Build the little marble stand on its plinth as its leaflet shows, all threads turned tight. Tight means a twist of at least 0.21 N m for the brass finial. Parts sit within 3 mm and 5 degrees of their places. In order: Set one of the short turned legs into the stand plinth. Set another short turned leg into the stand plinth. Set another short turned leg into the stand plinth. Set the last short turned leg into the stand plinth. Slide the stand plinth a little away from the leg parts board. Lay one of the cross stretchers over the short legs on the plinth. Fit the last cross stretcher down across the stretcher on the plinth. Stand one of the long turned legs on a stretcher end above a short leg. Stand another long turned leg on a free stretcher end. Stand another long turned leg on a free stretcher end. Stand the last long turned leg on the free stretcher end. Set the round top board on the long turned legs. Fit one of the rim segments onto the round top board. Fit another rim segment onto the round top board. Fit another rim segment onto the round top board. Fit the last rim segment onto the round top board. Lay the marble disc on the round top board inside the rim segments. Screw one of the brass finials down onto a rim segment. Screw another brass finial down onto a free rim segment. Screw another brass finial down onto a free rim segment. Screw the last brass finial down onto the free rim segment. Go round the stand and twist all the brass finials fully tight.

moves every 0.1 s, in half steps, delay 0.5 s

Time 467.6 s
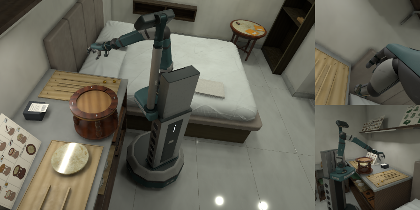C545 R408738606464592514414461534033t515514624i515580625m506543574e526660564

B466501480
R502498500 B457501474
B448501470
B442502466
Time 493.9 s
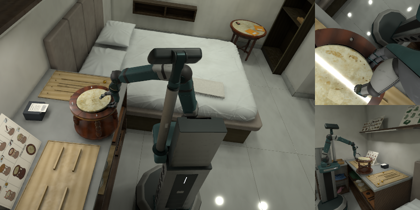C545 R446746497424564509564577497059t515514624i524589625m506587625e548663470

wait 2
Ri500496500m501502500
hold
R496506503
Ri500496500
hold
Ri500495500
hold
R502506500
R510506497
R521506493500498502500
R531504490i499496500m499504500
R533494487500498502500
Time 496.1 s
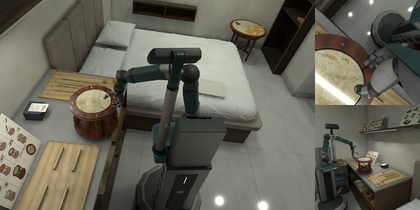C545 R453739494423563508563578498056t515514624i523583625m506589625e559660468

hold
hold
hold
R500502500
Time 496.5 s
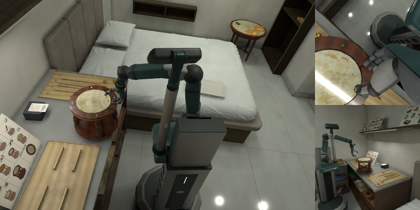C545 R454735493423563507563578499050t515514624i523580625m506580625e561660467

R500502498
R500502498
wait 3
B504500494
B513500480
R501500504 B524499461
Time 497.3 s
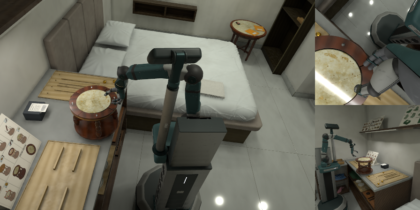C545 R454735493423563507563578499050t515514624i523580625m506580625e561660467

R501500508 B534498445
R501500506 B540498436
B542498434
R502500500500502500500 B540498436
B535498444
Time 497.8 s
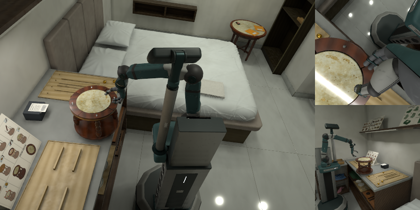C545 R456735500423563510563578497050t515514624i523580625m506580625e562660473

R502500498500500500500 B526499460
R499500496 B514499479
B507500498
R497498494 B509500514
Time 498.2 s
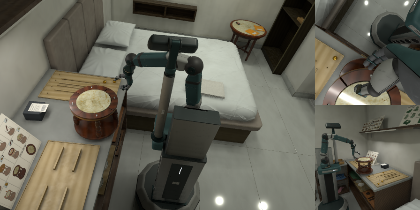C545 R467735538426563524561578485050t515514624i523580625m506580625e566660492

B518500530
R501500504 B528501543
B537502555
R498500498 B543502564
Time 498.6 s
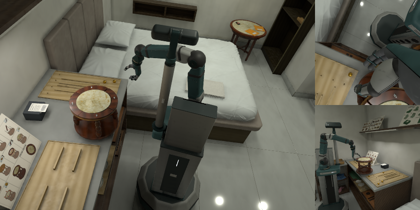C545 R476735557429563531560577479050t515514624i523580625m506580625e569660500

R498500500500498500500 B548503571
B551503577
B553504579
B552504576
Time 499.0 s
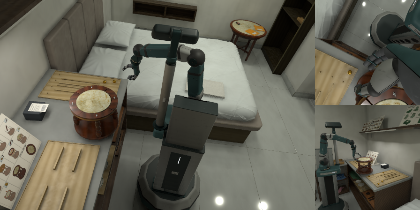C545 R471735556426563525561578484050t515514624i523580625m506580625e569660509

B550503571
B545503564
B538502557
R502500498 B530501545
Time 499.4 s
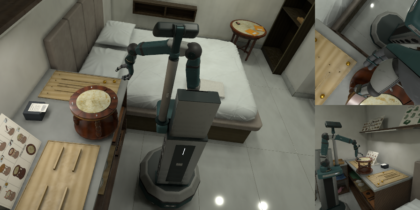C545 R460735552423563508563578498050t515514624i523580625m506580625e565660527

R502500498 B522501531
B512501518
hold
R502498500500502500500
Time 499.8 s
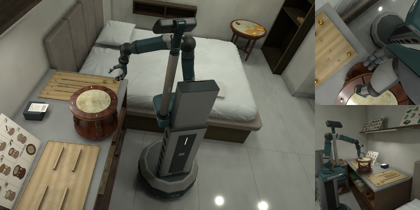C545 R449735546423563491562577512050t515514624i523580625m506580625e558660543

hold
hold
hold
hold
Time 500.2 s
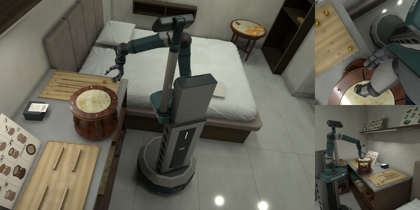C545 R446735544424563486561577516050t515514624i523580625m506580625e556660547

hold
hold
Rt500499500i500501500m500499500
Rt501494501i499508501m499489495
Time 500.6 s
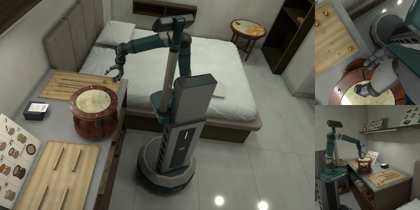C545 R446735544424563487561577515050t515514624i523580625m506580625e556660547

Rt501484501i496517501m499471479
Rt500478500i493522499m500466460
Rt500479498i494515498m500476457
Ri498510498m500493472
Ri498504498m501498490
Rm501500495
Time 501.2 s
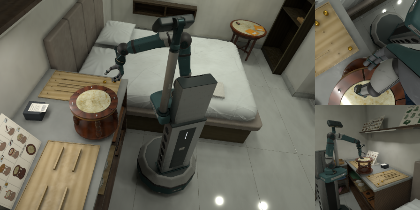C545 R446735544424563487561577515052t515511625i523584626m506573623e556660547

hold
Rt500504501i499493502m500500497
R500502502502496502500t500512501i499481502
R499506504502488502500t500513501
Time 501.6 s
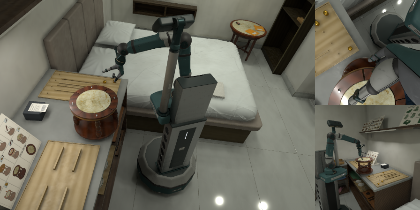C545 R446735544424563487561577515070t515489623i517604624m505544578e556660547

R497514508506476503500t500513500i500488500
R496520513511466505500t500512500i501490500
R494526519515454508500t500513500i501489500
R495532521519444509500t500514500i500494500
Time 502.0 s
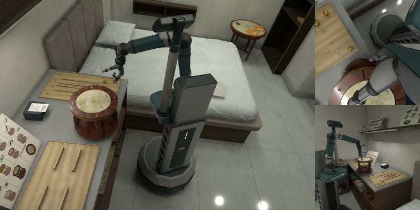C545 R446735544424563487561578515068t515490624i515602624m506544575e556660547

R493536523521440509500i500495500
R491536523524440511500t500504500i500494499m500500499
R491534523526440511500i500497500m500500499
R491532521527438508500t500505499i500493499
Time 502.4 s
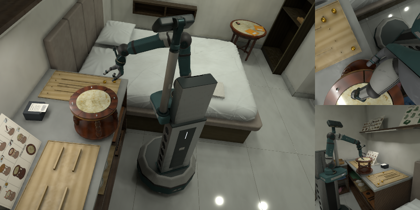C545 R446738545425562476555578531042t515506624i515583626m506544574e556660548

R491532521527440508500t501515497i501486497m500500497
R489534522529440508500t500501500i500502500m500500501
R491532519529440508500
R491532519531440506500
